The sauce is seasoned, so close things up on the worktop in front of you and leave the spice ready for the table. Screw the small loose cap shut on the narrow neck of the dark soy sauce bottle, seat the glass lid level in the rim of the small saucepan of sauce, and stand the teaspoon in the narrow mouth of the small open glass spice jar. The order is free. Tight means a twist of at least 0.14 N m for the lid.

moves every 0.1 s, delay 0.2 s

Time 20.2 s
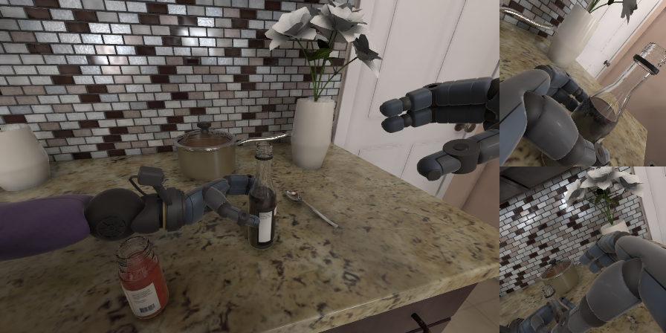C525 R533517295410533530527485595078t517493605i526587607m507587607e588535193 L499548317594522473472500404059t517497606i526423607m507423607e384526275

R483540520496506507500 L461504511510507519500
R484533516497505506500 L472506508510506518500
R485528514497504505500 L479508505509506516500
R486520512498503503500 L481506503507505515500
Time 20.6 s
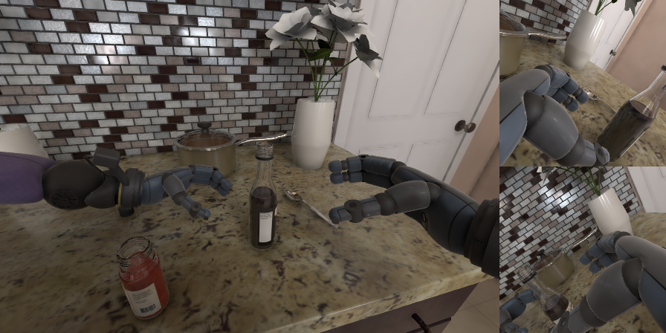C525 R526536305409524535535495594078t517493605i526587607m507587607e577541197 L481551322584545470464504407059t517497606i526423607m507423607e375502285

R486511509499502501500 L483504503506503513500
R486508507499502501500 L485503502506502512500
R488506505 L484502502506502513500
R494502502 L481501504506501515500
